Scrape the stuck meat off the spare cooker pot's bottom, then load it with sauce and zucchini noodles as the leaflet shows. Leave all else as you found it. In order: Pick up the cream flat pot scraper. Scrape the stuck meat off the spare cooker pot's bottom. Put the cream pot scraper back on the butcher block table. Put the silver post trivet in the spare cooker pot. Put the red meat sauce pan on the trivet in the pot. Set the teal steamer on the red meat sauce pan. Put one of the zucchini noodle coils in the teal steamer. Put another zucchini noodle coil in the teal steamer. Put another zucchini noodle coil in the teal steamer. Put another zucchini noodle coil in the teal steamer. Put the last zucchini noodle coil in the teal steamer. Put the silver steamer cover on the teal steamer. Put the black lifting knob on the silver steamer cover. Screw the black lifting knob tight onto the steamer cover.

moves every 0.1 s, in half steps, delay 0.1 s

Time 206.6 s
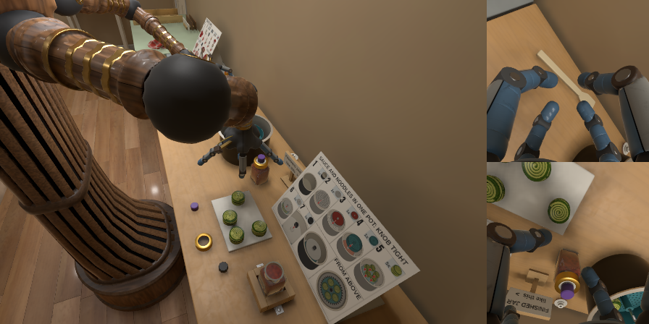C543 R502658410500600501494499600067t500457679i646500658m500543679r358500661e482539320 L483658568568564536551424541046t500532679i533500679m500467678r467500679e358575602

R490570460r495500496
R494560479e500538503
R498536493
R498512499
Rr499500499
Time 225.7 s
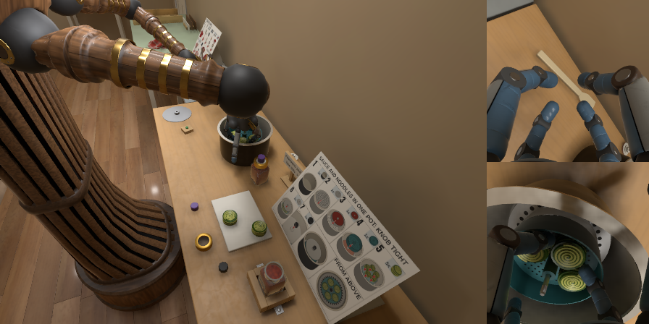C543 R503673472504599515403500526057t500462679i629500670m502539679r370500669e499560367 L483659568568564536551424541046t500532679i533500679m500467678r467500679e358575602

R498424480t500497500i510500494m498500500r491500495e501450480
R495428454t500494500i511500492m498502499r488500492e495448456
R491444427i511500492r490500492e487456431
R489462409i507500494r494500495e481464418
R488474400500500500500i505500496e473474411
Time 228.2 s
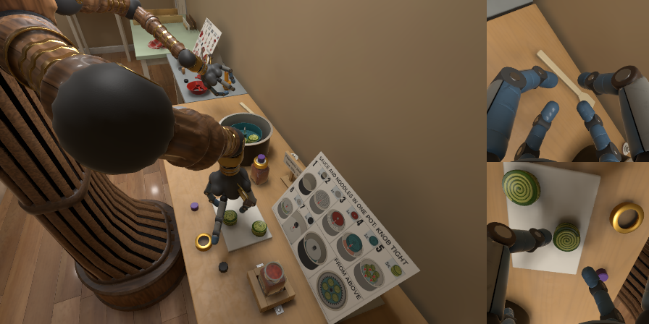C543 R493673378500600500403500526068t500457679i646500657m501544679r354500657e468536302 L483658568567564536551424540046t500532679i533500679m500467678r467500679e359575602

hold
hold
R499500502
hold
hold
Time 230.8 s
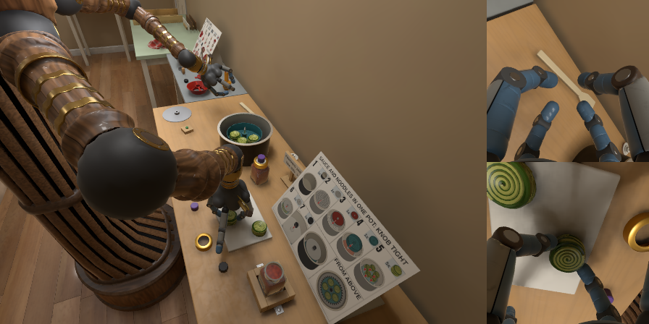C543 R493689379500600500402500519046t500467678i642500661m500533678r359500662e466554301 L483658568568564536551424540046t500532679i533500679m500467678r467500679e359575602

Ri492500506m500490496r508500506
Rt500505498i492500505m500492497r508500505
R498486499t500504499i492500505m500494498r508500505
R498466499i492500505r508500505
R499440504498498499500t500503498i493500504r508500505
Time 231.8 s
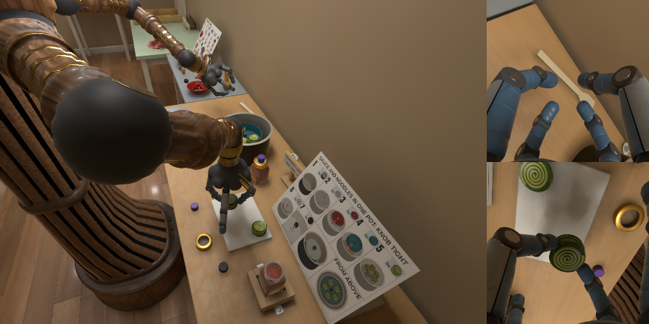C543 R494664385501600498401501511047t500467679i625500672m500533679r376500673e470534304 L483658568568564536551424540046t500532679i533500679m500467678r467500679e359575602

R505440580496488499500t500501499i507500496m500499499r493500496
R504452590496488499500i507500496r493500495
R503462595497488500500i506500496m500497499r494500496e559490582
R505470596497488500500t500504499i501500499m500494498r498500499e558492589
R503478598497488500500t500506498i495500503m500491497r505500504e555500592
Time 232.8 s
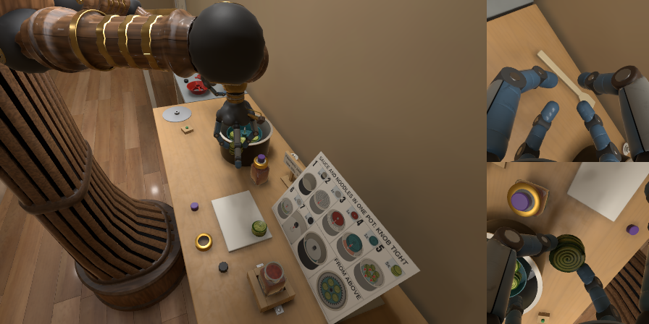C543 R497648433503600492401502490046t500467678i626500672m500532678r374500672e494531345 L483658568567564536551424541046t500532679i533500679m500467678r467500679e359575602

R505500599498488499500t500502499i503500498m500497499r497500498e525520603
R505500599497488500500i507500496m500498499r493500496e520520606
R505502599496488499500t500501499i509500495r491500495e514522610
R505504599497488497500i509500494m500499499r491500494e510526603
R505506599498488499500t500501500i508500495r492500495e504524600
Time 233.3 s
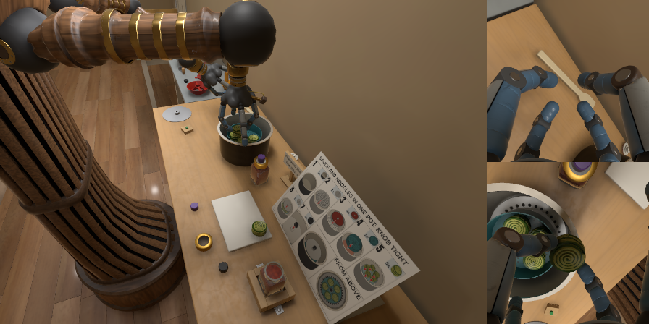C543 R499648461504599489402501478047t500467679i629500670m500534679r371500670e501536374 L483659568567564536551424541046t500532679i533500679m500467678r467500679e359575602

R506508597498488499500i507500495m500498499r494500495e498524601
R503516595498488499500t500503499i503500498m500495498r498500498e493530604
R505522593498488499500i498500501r502500501e488536600
R504530572498490499500i496500503m500496499r503500503e485534585
R503534539501492498500
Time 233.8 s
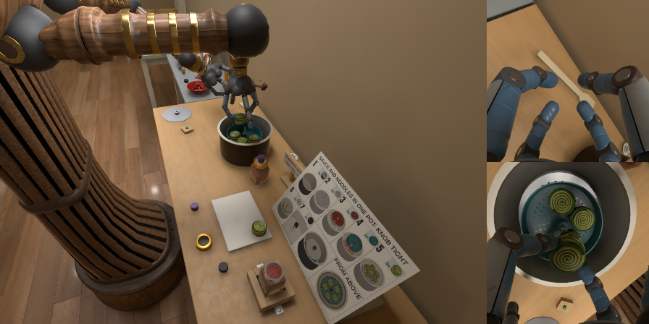C543 R501653491505599485406499466047t500467679i636500666m500533679r364500665e499544406 L483659568567564536551424541046t500532679i533500679m500467678r467500679e359575602

R501526514501496498500
hold
Rt500502500i501500499m500497499r499500499
Ri502500499m500498499r498500498
Rt500501499i503500498r497500498
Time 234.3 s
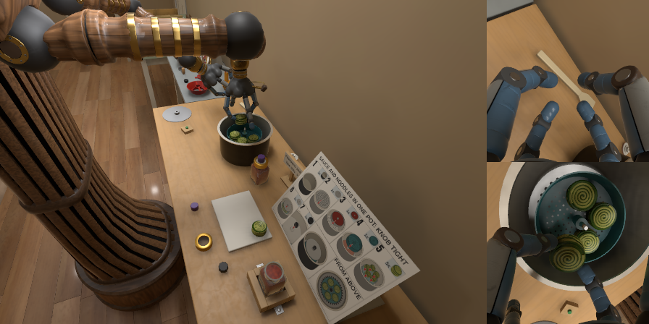C543 R501658495505599485407500464047t500467679i634500667m500534679r366500667e498547409 L483658568568564536551424541046t500532679i533500679m500467678r467500679e359575602

Rt500501499i503500498r496500497
Ri503500497m500499499r496500497
R500498494i503500497m500498499
Rt500503499i501500499m500496499r500500499
Rt500504498i497500502m500494498r503500502
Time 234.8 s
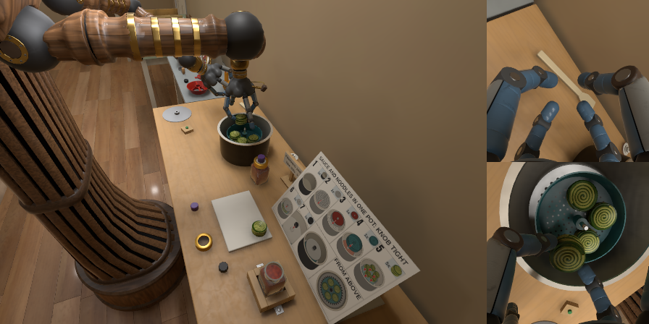C543 R501658494506599485407500464048t500466679i638500663m500534679r361500663e498547408 L483658568568564536551424541046t500532679i533500679m500467678r467500679e359575602

Ri494500504r507500505
Ri493500505
R498502499t500503499m500495498r506500504
R498522499i496500503
R498546499i497500502r503500502
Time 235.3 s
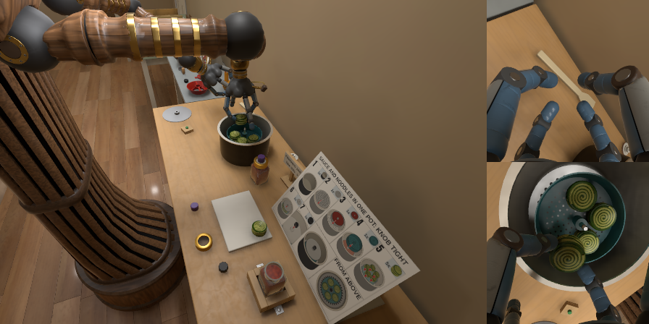C543 R501658494506599485407500464047t500467678i632500668m500533679r368500668e498547408 L483658568568564536551424541046t500532679i533500679m500467678r467500679e359575602

R498558499i497500502r502500502e493540520
R498558499e493536515
R496550499e493534515
R497540497t500502499m500496499r501500500
R497520497t500501500m500499500r500500499
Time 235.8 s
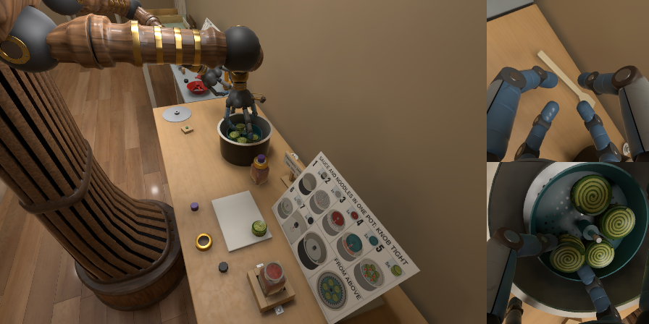C543 R501672495505599485407500464047t500467678i628500670m500533678r371500671e497556411 L483658568568564536551424541046t500532679i533500679m500467678r467500679e359575602

Rt500499500i501500500m499501500r499500499
Rm498503500
Rt500499499m498504500
Rt500499499
Rm498505501
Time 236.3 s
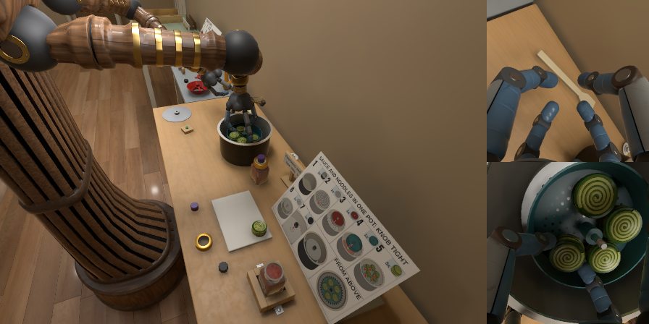C543 R501675495505599485407499464048t500464679i630500670m502532677r370500670e496558412 L483659568568564536551424541046t500532679i533500679m500467678r467500679e359575602

Rm497506502
Rm497507502
Rm496508502
R497500497m496508502
Rm496508502
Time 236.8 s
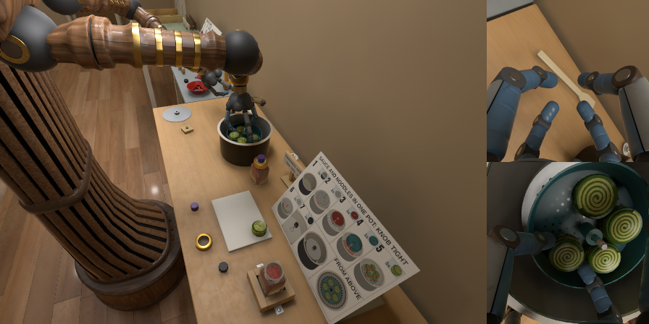C543 R501675495505599485407499464050t500463678i629500670m502533678r370500670e496558412 L483658568568564536551424541046t500532679i533500679m500467678r467500679e359575602

Rm496508502
R496496499m496508502
R496476499m496509502
R495450496t500497500i501500499m496512502r499500500
R500426484t500494501i508500494m499509501r492500494e510458479
R503420466t500494501i511500492m502502500r488500492e512446468
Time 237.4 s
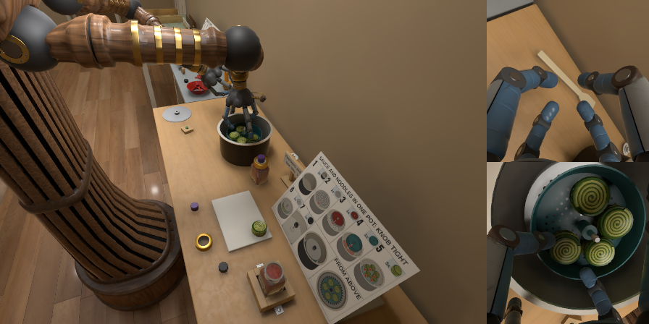C543 R501666494506599486407500464065t500460678i631500669m497545680r368500669e498552409 L483659568568564536551424541046t500532679i533500679m500467678r467500679e358575602

R508432436i512500491m503499499r488500491e514450441 Le506500500
R513450411t500498500i509500493r491500493e515460418
R514468394i506500495m501498499e511468407
R515476390500500500500r498500498e507472403
R514484391507504495500e500474395
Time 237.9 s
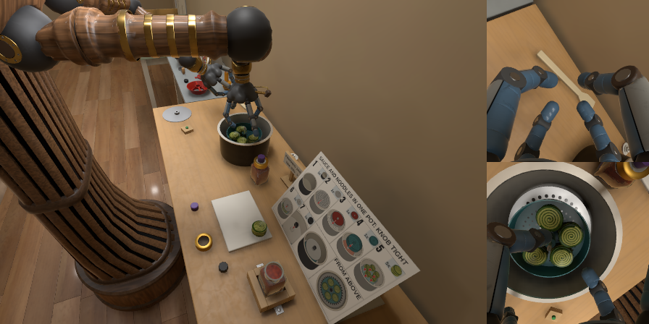C543 R504654474506599486407501464068t500456679i645500659m500544679r355500659e501541391 L483659568568564536551424541046t500532679i533500679m500467678r467500679e359574602

R513486395512510489500
R512492394517514483500r497500497
R511494394521516478500
R510498393521518476500
R510498393519518474500
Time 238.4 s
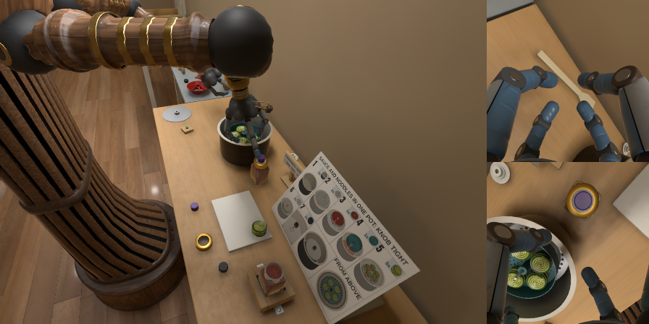C543 R509651446521598500405520476068t500456679i645500658m500544679r357500660e498534357 L483658568568564536551424541046t500532679i533500679m500467678r467500679e358575602

R510500393518516473500
R510502390516518472500i501500499e447516381
R510504393514520475500
R510506393508520481500
R513508393503520497500
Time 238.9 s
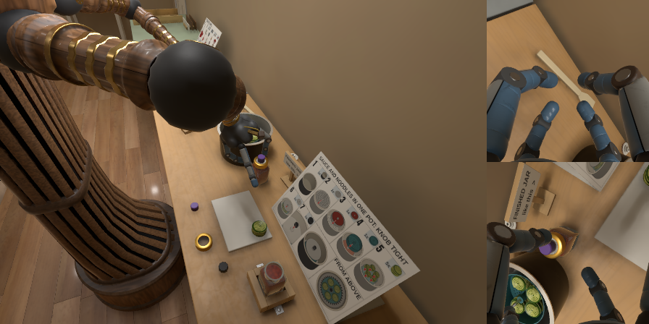C543 R513652414545589508411545499068t500456679i645500659m500544679r357500660e480538317 L483658568568564536551424541046t500532679i533500679m500467678r467500679e359575602

R517508394498520512500
R517514396495520522500
R517518396495520527500
R518524399498522530500
R518534402501522533500
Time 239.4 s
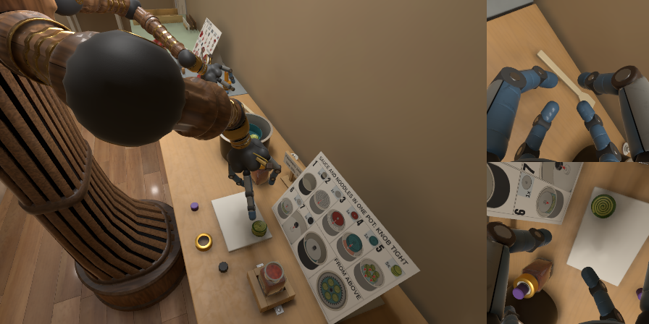C543 R517656387531595499406530514068t500456679i645500659m500544679r357500660e471530307 L483658568568564536551424541046t500532679i533500679m500467678r467500679e359575602

R514548412503520534500
R513558427504518532500
R506560453505516525500
R504552477503512518500e513546506
R499530492502506510500e515528513
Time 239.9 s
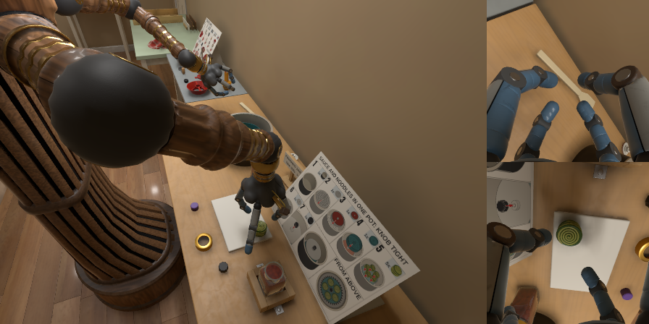C543 R520671368503600500405503531068t500456679i645500659m500544679r357500660e468534303 L483658568567564536551424540046t500532679i533500679m500467678r467500679e359575602

Re508508506
Le501508498
hold
hold
hold
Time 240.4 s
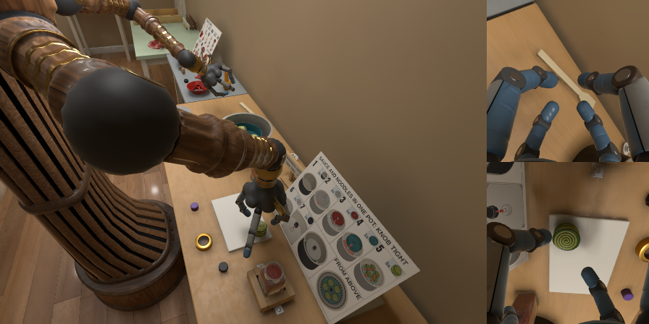C543 R520673368500600501405500533068t500456679i645500659m500544679r357500660e469537303 L483658568568564536551424541046t500532679i533500679m500467678r467500679e358575602

hold
R499500502
R497500503
hold
hold
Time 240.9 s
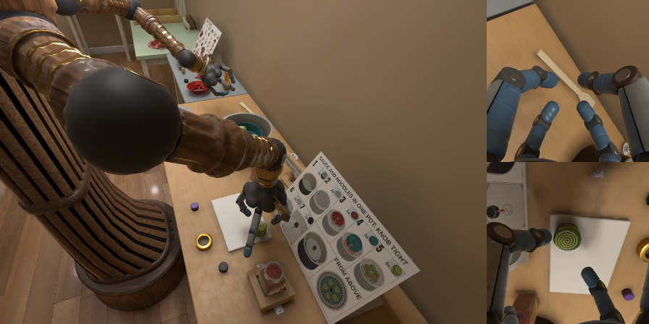C543 R520674368500600501405500533068t500456679i645500659m500544679r357500660e469537304 L483658568568564536551424540046t500532679i533500679m500467678r467500679e358575602

hold
R497524500
R499550502t500502500i501500499m500498500r497500498e509554505
R499556502t500503499m500496499r498500498e506558505
R500548500t500502500m500499500r498500498e508550509
R497538500498500499500t500503499i501500499m500496499r500500499e503542505
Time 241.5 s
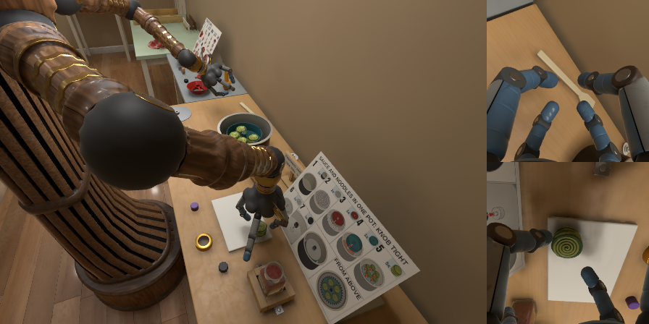C543 R520682369500600501405500533064t500458679i644500659m500542678r355500659e470545304 L483658568568564536551424540046t500532679i533500679m500467678r467500679e358575602

R496526502t500507498i498500502m500490497r506500505e497540500
R497514500t500501500i502500498m500499500r499500500
Rt500497501i503500497m500503501
Rm500506502
Rt500501501m500500501
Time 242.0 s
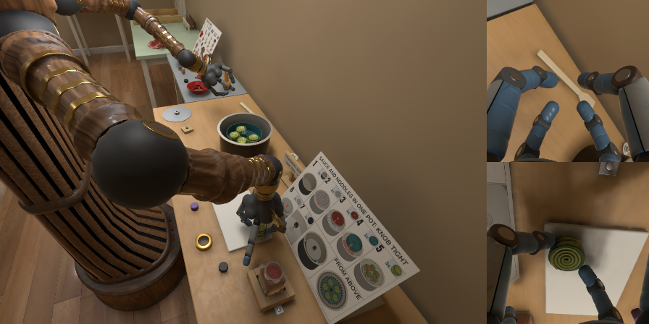C543 R520689369500600500405500533058t500461678i643500660m500538678r356500659e469553304 L483658568568564536551424540046t500532679i533500679m500467678r467500679e358575602

R498498499t500504501m500497501
Rt500505500m500496500
Rt500505500m500495500
Rt500503499i503500497m500497499
Rt500507497i500500499m500489496r504500504
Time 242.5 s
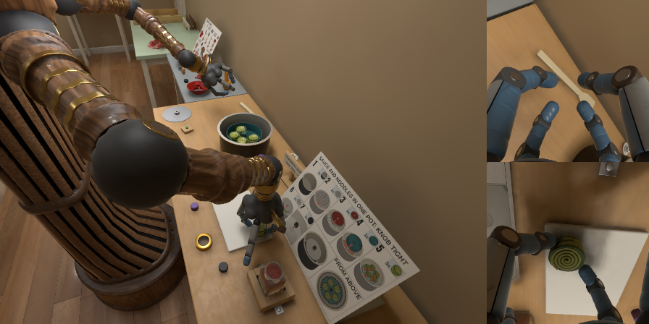C543 R520689368500600500405500533051t500465679i643500661m500536679r355500658e469553304 L483658568568564536551424540046t500532679i533500679m500467678r467500679e358575602

Rt500502499i503500497m500498499r499500500
Rt500504499i503500498m500494498r503500502
Rt500508497i500500499m500490496r504500504
Rt500510496i495500504m500487495r508500506
Rt500508496i492500506r507500506
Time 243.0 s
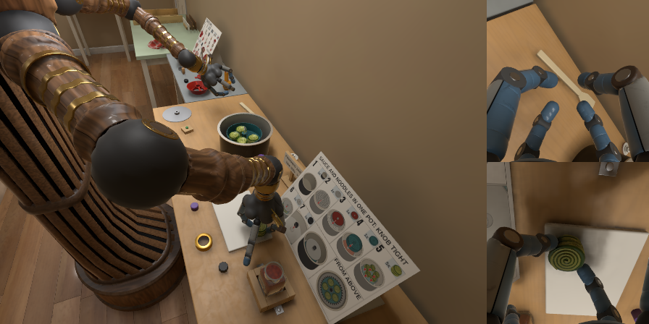C543 R520689368500600500405500533046t500467678i642500661m500533678r360500663e469553304 L483658568568564536551424540046t500532679i533500679m500467678r467500679e358575602

Rt500507497i492500506m500489496r508500506
Ri492500506m500490496r508500505
Rt500506498i492500505m500491497r507500505
Rt500505498i492500505m500492497r505500503
Ri495500503r505500503
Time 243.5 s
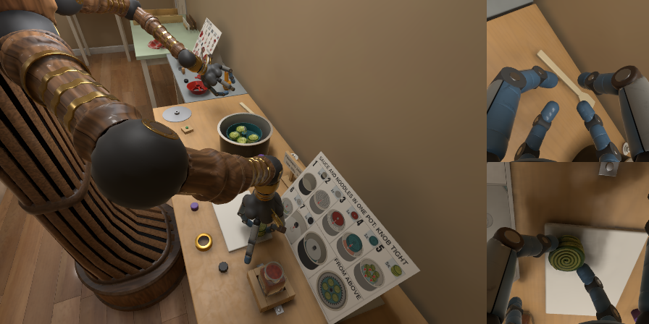C543 R520689368500600500405500533045t500468678i630500670m500532678r371500671e469553304 L483658568568564536551424540046t500532679i533500679m500467678r467500679e358575602

Rt500504498i495500503m500493497r502500501
Ri496500502m500494498r502500501
Rt500504499m500495498r502500501
R497484500
R497462500i499500500
R499436504500502500500t500504498m500495498
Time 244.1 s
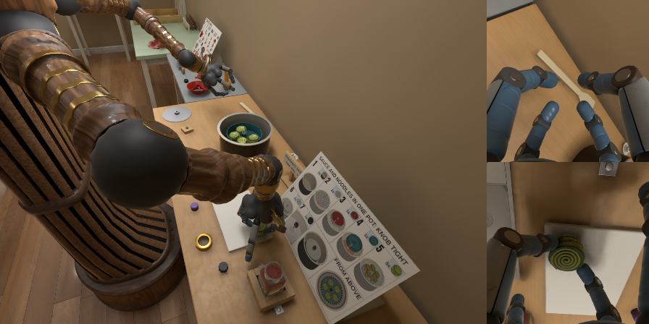C543 R520688368500600500405500533046t500468678i622500675m500533678r376500674e469552304 L483658568567564536551424540046t500532679i533500679m500467678r467500679e358575602

R497412513499506502500t500503499m500496499r499500499e503442500 Le506500500
R496402526497510503500t500502499i503500498m500497499r498500498e511438512
R496404544499512504500i505500497e516442519
R496416563499512504500i506500497r497500498e527452533
R496428575497512503500t500502499i505500497m500497499r496500498
